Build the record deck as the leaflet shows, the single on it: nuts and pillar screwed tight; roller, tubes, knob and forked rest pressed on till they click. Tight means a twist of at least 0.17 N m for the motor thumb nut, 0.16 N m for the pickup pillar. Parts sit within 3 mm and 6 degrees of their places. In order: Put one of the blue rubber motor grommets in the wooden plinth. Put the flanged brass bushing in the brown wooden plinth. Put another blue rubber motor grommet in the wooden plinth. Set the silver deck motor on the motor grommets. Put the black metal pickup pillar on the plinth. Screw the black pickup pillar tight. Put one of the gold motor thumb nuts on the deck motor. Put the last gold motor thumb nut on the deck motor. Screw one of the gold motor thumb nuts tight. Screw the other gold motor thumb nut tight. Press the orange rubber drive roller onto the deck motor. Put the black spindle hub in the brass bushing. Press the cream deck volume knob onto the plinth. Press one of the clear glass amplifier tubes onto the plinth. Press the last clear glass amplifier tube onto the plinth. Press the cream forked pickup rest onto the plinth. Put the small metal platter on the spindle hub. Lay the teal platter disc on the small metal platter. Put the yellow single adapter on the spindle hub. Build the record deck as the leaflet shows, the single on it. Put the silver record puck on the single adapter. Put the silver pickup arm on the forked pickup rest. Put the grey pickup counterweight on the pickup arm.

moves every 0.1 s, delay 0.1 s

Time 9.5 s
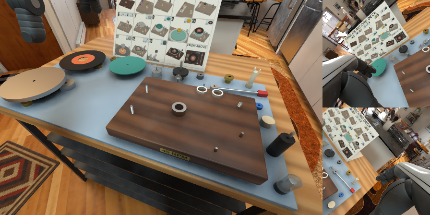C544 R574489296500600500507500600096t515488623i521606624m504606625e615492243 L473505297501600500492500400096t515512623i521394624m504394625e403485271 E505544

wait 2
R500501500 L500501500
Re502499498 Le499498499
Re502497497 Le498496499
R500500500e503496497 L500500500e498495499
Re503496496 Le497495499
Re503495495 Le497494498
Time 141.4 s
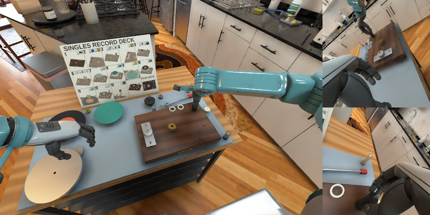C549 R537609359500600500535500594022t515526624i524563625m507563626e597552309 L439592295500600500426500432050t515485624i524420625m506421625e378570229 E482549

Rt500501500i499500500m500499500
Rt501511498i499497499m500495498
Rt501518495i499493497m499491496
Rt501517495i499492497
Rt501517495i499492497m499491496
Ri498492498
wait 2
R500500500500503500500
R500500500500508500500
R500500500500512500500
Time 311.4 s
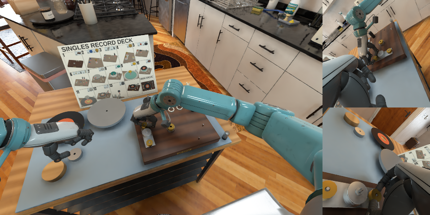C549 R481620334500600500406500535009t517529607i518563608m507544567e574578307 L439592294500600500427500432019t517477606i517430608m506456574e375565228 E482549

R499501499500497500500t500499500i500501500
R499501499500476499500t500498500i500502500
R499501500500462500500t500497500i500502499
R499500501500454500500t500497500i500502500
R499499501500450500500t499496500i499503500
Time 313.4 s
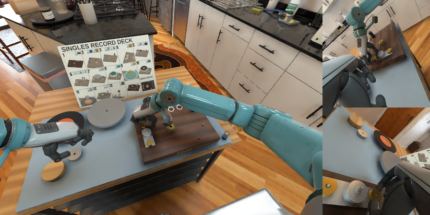C549 R481620334500600500405500532009t517529607i518563608m507544567e573580306 L439592294500600500427500432019t517477606i517430608m506456574e375565228 E482549

R500501499500505500500t500499500i500501500m500500502
R499501499500482500500t500498500i500501500
R499501500500465500500t500497500i500502500
R499500500500455500500t500497501i500503500
R499500500500450500500t500496500i500505500
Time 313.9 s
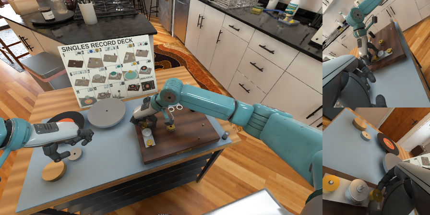C549 R481621334500600500400500496014t517526607i518566608m507544568e570576309 L439592294500600500427500432019t517477606i517430608m506456574e375565228 E482549

R499500500500447500500t500498500
R499499499499446500500t500505499i500496500m499500506
R499499499499451500500i500495500
R499499499500460500500i500495500m500500504
R499499499500477500500t500498500i500499500
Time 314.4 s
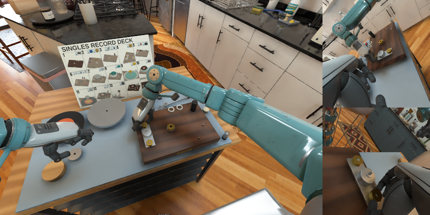C549 R481620334500600499441499419011t517528606i517565608m506543574e549568315 L439592294500600500427500432019t517477606i517430608m506456574e375565228 E482549

R500500499500496500500t500502499i501496498m500500499
R500501500501517500500t500507497i501492496m500500497
R501501501501534499500t501511495i502491495
R501500501501545499500t501510496m500500497
R501500501500551500500t502511496i502491496m500500497
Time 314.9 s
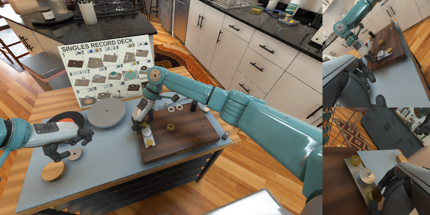C549 R481621334501600500416501446010t516529606i518563607m506543571e559572313 L439592294500600500427500432019t517477606i517430608m506456574e375565228 E482549

R501500500500553501500m500500497
R501501500500551501500m500500497
R501501500500546501500i501490496m500500497
R500500500501540501500
R500500500501525500500m500500497
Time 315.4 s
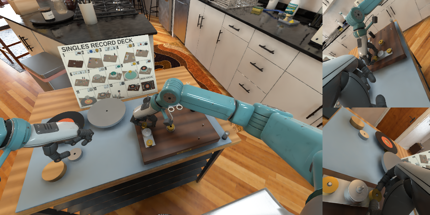C549 R481620334500600500405500530009t516529607i518563607m506543566e573578307 L439592294500600500427500432019t517477606i517430608m506456574e375565228 E482549

hold
hold
R499500500500500500500t503509495m500501499
hold
Rt502507497i501493497
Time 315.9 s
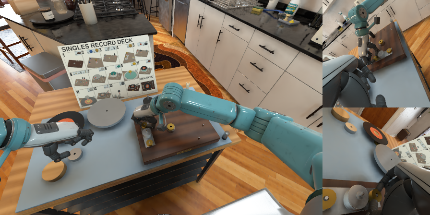C549 R481620334500600500408500538010t517529607i518563607m506544563e573579306 L439592294500600500427500432019t517477606i517430608m506456574e375565228 E482549

R499501500500501500500t500502499i500498499
R499501500500500500500t499500500i500501500m500499501
R499501500500485500500t499498500
R499501500500467500500t500497500i500502500
R499501500500456500500t500497500i500502500
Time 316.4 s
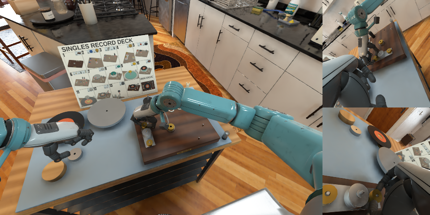C549 R481620334500600500403500524011t516528607i518565608m506543564e573579307 L439592294500600500427500432019t517477606i517430608m506456574e375565228 E482549

R499500500500450500500t500496500i500504500
R499499500499447500500i500504500
R499499500499446500500t502503499i500498500m500500510
R499499499500450500500t501505499i500495500
R499499499500457500500t501505500
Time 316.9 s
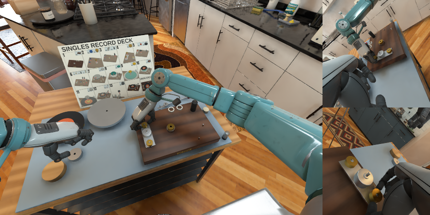C549 R481621334499600500428500430013t517527606i518566608m506543572e554569315 L439592294500600500427500432019t517477606i517430608m506456574e375565228 E482549

R499500499500474500500t500503500i500496500
R500500500500492500500t500501499i500498499
R500500500501513499500t500505497i501494497m500500497
R501501501501531499500t501509496i502491495
R501501501500544500500m500500497
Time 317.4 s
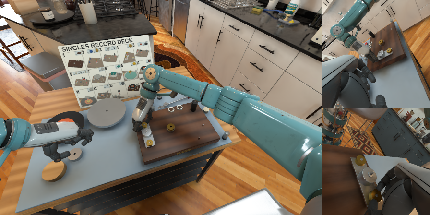C549 R481621334500600500429500429010t517529606i518563607m506543571e554569315 L439592294500600500427500432019t517477606i517430608m506456574e375565228 E482549

R502501501500551500500t501510496i502489495m500500497e547512491
R502501500500552500500m500500497
R501501499500551500500m500500497e533512487
R501501499500548501500e520520483
R501501499500543501500t500508497i501491496m500500498
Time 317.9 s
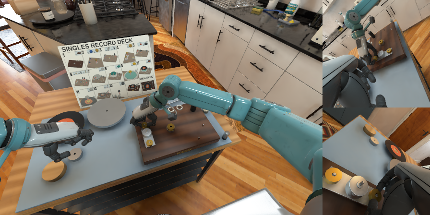C549 R481620334500600500401500514009t518530606i518563608m506543567e572577308 L439592294500600500427500432019t517477606i517430608m506456574e375565228 E482549

R500501499500529500500t500503499i501496499m500500499
R500501499500513500500t500499500i500500499m500500501
R499501499500491500500i500501500
R499501500500471500500t500498500i500502500
R499500501500458500500t500497500i500502500
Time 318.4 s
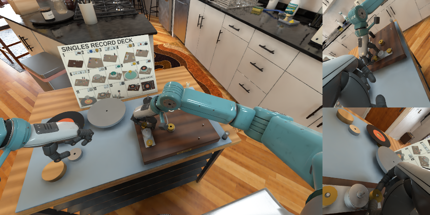C549 R481621334500600500402500520011t518528606i518565608m506543568e573577308 L439592294500600500427500432019t517477606i517430608m506456574e375565228 E482549

R499500501500451500500t500495500i500504500
R499500500500447500500
R499500499500446500500t500501500i500499500m500500506
R499499499500449500500t500505500i500495500m500500507
R499499499499455500500
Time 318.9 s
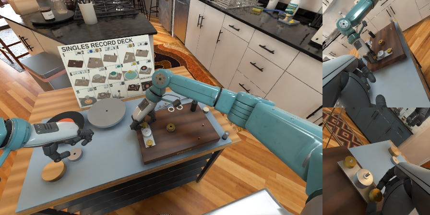C549 R481621334500600500426500433014t518526606i518566608m506543573e555570314 L439592294500600500427500432019t517477606i517430608m506456574e375565228 E482549

R499499499500470500500t500504500i500496500
Rt499499500i500499500
R500500500500509500500t500503498i501496498m500500498
R501501501500528499500t500508496i501492496m500500497
R501501501501542499500m500500497
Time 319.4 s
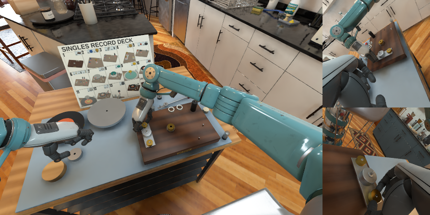C549 R481621334500600500431500427010t517528606i518564607m506543573e552569315 L439592294500600500427500432019t517477606i517430608m506456574e375565228 E482549

R501500501501550500500i501493497m500500497
R502501501500552501500i501492496m500500497
R501501500500552501500t502509497i502491496m500500497
R501501500500549501500m500500497
R501501499500545501500t502508497m500500497
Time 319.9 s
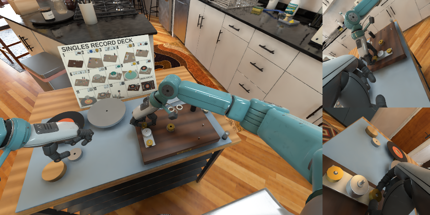C549 R481620334500600500401500510010t517529606i518564607m506543568e572576309 L439592294500600500427500432019t517477606i517430608m506456574e375565228 E482549

R500500499500532501500t500504498i500495498m500500499
R500500499500516500500t500499500i499500500m500500502
R499500500500496500500i500501500
R499501500500475500500t500498500i500502500
R499501500500460500500t500497500i500502500e494481515
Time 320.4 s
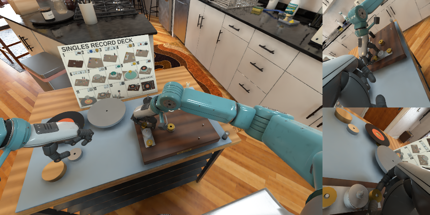C549 R481621334500600500403500523012t517528606i518565608m506543569e573577308 L439592294500600500427500432019t517477606i517430608m506456574e375565228 E482549

R499500500500454500500t499496500i499503500
R499500500500450500500i499503500
R499500499500447500500t500499500i500503500
R498499499500448501500t501505500i500496501m500500506
R498499499499453501500i500496501
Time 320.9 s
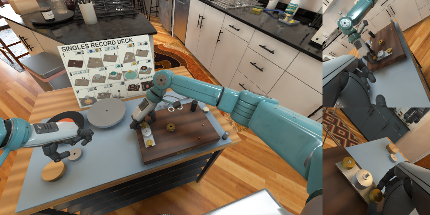C549 R481621334500600500423500437016t516525606i517568608m506543570e557569315 L439592294500600500427500432019t517477606i517430608m506456574e375565228 E482549

R499499499500465500500t501504500i500495500
R500500500500482499500t501500500i500499500
R500500500500502499500t500501499i500497499m500500499
R500500501501523499500t500505498i501494497m500500497
R501501501501538500500t500509496i502490495e542510496
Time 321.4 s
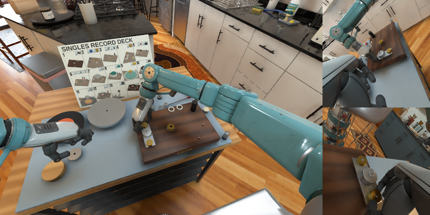C549 R481620334500600500434500424010t517528606i518563607m507543573e552568315 L439592294500600500427500432019t517477606i517430608m506456574e375565228 E482549

R502501501501548500500m500500497
R502501501501552500500t502511496i502490496m500500497
R502501500500552500500m500500497
R501501499500550501500m500500497e526518484
R501501499500546501500t501510496m500500497
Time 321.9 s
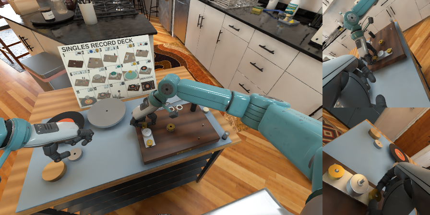C549 R481621334501600500400501505009t517529607i518563608m507543568e572574310 L439592294500600500427500432019t517477606i517430608m506456574e375565228 E482549

R501501499500537501500t501506497i501493497m500500499
R500501499500521500500t500501500i500499500m500500501
R499501499500502500500t500499500i500501500m500500502
R499501499500480500500t500498500i500502500
R499501499500464500500t500497500i500502500
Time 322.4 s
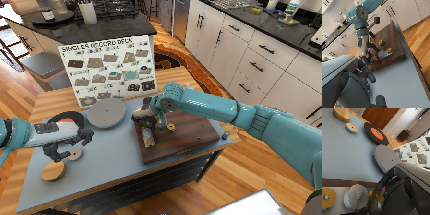C549 R481621334500600500404500527011t517528607i518565608m507543569e573577308 L439592294500600500427500432019t517477606i517430608m506456574e375565228 E482549

R499500500500455500500t500497500i500502500
R499500501500451500500t500495500i500504500
R499500500500448500500t500497500
R499500499500447500500t500505499i499497500m500500506
R499500499499451501500t500505499
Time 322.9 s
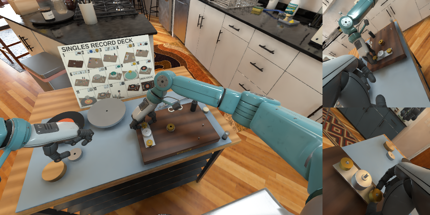C549 R481621334500600500419500441016t517525607i518568608m507543570e558570314 L439592294500600500427500432019t517477606i517430608m506456574e375565228 E482549

R499499499499460500500t501505500i500495500
R500499499500477500500t500499500i500499500
R500500500501496500500t500503499i501497498m500500499
R500501501501518499500t500507497i501493497m500500497
R500501501501534499500t501510496i502491496e537509498
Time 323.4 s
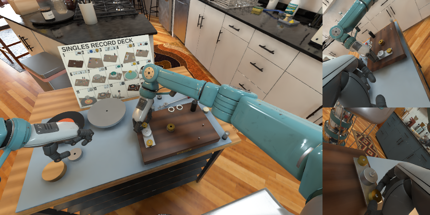C549 R481621334500600500438500422010t517528606i518563607m507543573e550568315 L439592294500600500427500432019t517477606i517430608m506456574e375565228 E482549

R501501501500545500500m500500497
R502501501500551500500t501511496i502490496m500500497
R502501500500553500500m500500497
R501501499500551500500m500500497e528522481
R501501499500547501500m500500497e515529477
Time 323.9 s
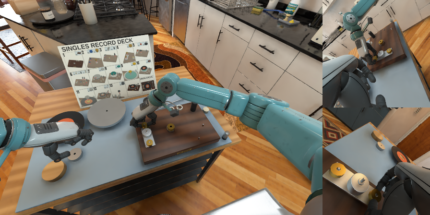C549 R481620334501600500400501500010t517529607i518564608m507543568e571574310 L439592294500600500427500432019t517477606i517430608m506456574e375565228 E482549

R501501499500541501500
R500501500501525500500i501489495m500500497
R500501500500509500500
hold
Rt501510495m500501498
